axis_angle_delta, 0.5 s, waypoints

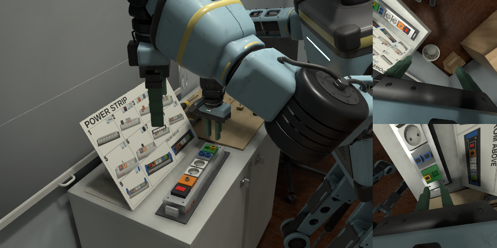R 373 -192 99, -3 -1 -100, 81 -59 -2, 25. L 509 263 459, 0 0 -100, 0 100 0, 110. Base. Camera 457 838 753, 1 -86 -51, -100 1 -2

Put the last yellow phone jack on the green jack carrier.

right position: -0.6 -8.8 -0.2; rotation: -0.07 0.19 -0.98 34.2
left position: 0.0 0.0 0.0
base: 0.0 0.0 0.0
